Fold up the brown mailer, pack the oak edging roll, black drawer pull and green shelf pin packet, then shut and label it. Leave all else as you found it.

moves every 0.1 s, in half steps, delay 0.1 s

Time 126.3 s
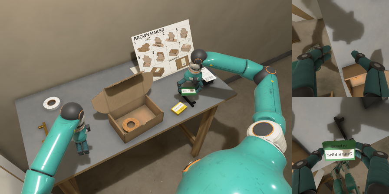C548 R551702447499600510600501501075t500451646i512543647m488543646e624656425 L435697363494599509472490596047t500533646i512470647m488470647e428655286

R382496452500528502500e385512520 Lt500497500i500502500m500502500
R382500452500526502500e384506510 Lt500496499i500503499m500503499
R382500452500526500500e384490500 Lt500491498i500505499m500505499
R382500452500526502500e382484492 Lt500499500i500501500m500501500
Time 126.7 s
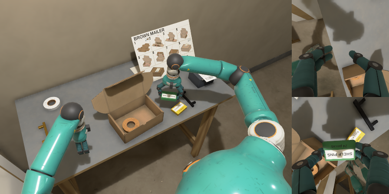C548 R528701437500600510599501483075t500451646i512543647m488543646e604658428 L435697363494599509472490596040t500530645i512473646m488473646e428656286

R382502452500526502500 L500502500t500501501i500498501m500498501
R389506455502524502500
R403512461502522502500
R437540474500514500500
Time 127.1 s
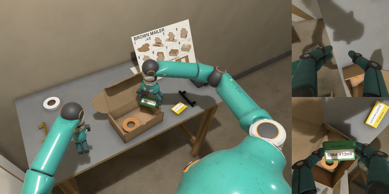C548 R500703426502599510593501463075t500451646i512543647m488543646e573656422 L435697363494599509472490596040t500529646i512472647m488472647e428656286

R470564487500506500500
R490578496
R498580498
R500566500
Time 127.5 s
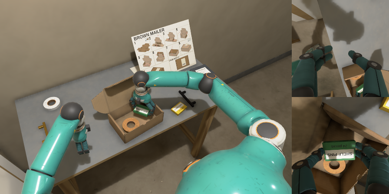C548 R496719424503599510592501460075t500451646i512543647m488543646e570664420 L435697363494599509472490596040t500529646i512472647m488472647e428656286

R500552500
R502536500
R502524500
hold
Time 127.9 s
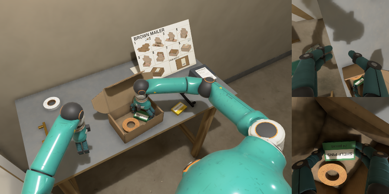C548 R496727424503599510592501460075t500451646i512543647m488543646e570669419 L435697363494599509472490596040t500529646i512472647m488472647e428656286

R500506502
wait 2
R500504500t500511500i500491500m500490500
R500500500t500504500i500497500m500497500
R500498500t500499500i500501500m500501500
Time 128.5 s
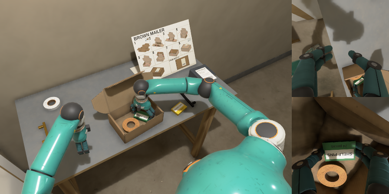C548 R496727424503599510592501460075t500451646i512543647m488543646e570669419 L435697363494599509472490596040t500529646i512472647m488472647e428656286

R500494500t500498500i500502500m500502500
R500488502t500497500i500503500m500503500
R500480502t500496500i500504500m500504500
R502462500t500496500i500507500m500507500
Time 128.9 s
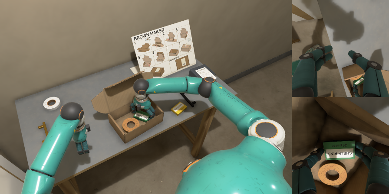C548 R496725425503599510592501460082t500447646i512546647m488547646e570667420 L435697363494599509472490596040t500529646i512472647m488472647e428656286

R502442498t500499500
R500422496
R502414496t500501500m500501500
R502424496
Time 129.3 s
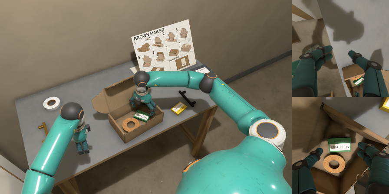C548 R497709424502599510592502460089t500446646i512552647m488552646e570659420 L435697363494599509472490596040t500529646i512472647m488472647e428656286

R502444498
R502470500
R500490500
hold
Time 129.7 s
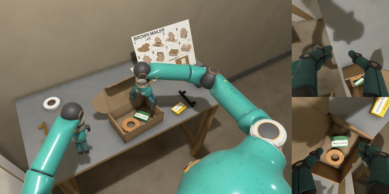C548 R497701424503599510592502460088t500447646i512552647m488552646e570655420 L435697363494599509472490596040t500529646i512472647m488472647e428656286

hold
R533500519498486500500t500509500i500492500m500491500
R569500540496472498500t500513500i500489500m500487500
R596502555496462498500i500489500m500487500
R608502561494454498500i500489500m500488500
